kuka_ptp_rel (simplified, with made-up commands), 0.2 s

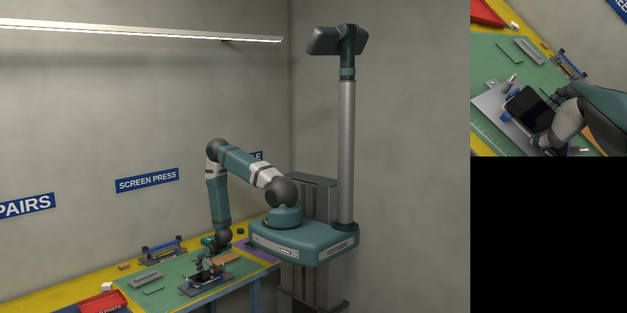R joints 87 63 124 -44 0, 101 -427 49, 0 0 -100, 6 -100 0, 62, tips 16 5 124, 21 83 125, 4 83 125. Torso joints 873. Base. Camera 970 868 871, -62 -76 -19, -77 64 -4

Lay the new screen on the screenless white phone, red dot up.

PTP_REL {A1 0.04, A2 0.82, A3 -0.66, A4 -0.16, A5 -0.03}
GRIP(47.5)
SET_thumb({thumb_x -1.3, thumb_y 0.0, thumb_z 0.0})
SET_index({index_x 0.1, index_y -0.1, index_z 1.2})
